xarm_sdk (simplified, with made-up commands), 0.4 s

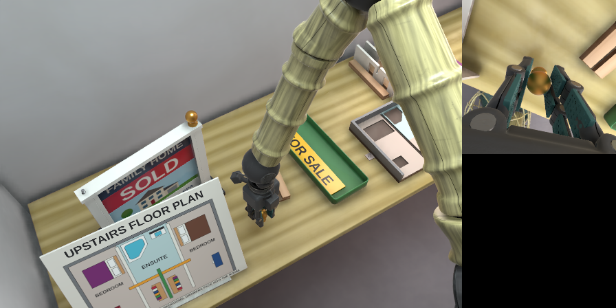R 550 -356 89, 0 1 -100, -37 -93 -1, 28. Base. Camera 310 143 1144, 31 -49 -81, -89 -46 -6
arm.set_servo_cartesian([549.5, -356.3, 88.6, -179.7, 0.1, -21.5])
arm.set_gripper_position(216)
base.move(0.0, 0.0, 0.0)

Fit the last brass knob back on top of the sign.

arm.set_servo_cartesian([549.2, -356.1, 189.8, -179.8, 0.3, -21.5])
arm.set_gripper_position(0)
base.move(0.0, -0.1, 0.0)
